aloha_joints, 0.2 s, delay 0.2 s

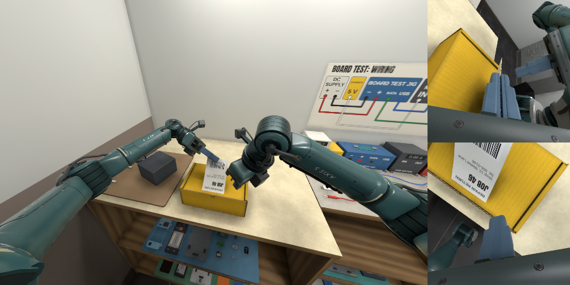R joints 74 19 -64 110 -110 98 36, 426 13 146, 23 25 -94, 73 -68 0, 0. L joints 69 34 -61 63 -43 89 -36, 517 101 159, -32 -88 -34, -73 0 68, 0. Torso joints 338. Base. Camera 117 19 470, 84 18 -51, 21 -98 0
[1.197, 0.591, -1.063, 1.102, -0.758, 1.552, -0.636, 0.00, 1.294, 0.327, -1.116, 1.924, -1.928, 1.715, 0.624, 0.00, 0.338, 0.000, 0.000, 0.000]

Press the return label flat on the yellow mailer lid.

[1.184, 0.507, -1.081, 0.924, -0.789, 1.597, -0.746, 0.00, 1.276, 0.206, -1.170, 1.711, -1.977, 1.555, 0.377, 0.00, 0.338, 0.000, 0.000, 0.000]
